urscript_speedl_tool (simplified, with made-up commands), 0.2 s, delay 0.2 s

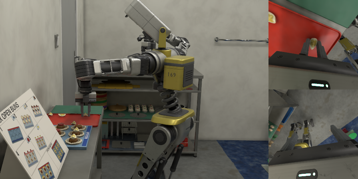R 98 294 2269, 0 100 0, 52 0 85, 110. L -250 542 1833, 0 100 0, 99 0 16, 24. Camera 1429, 1 21 98, 100 -3 0

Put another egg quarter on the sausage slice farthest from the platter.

right: speedl(in_tool([0.000, 0.000, 0.000, 0.00, 0.00, 0.00]), a=5)
right: rq_move(0)
left: speedl(in_tool([-0.152, -0.084, -0.030, 0.03, 0.01, -1.29]), a=5)
left: rq_move(208)
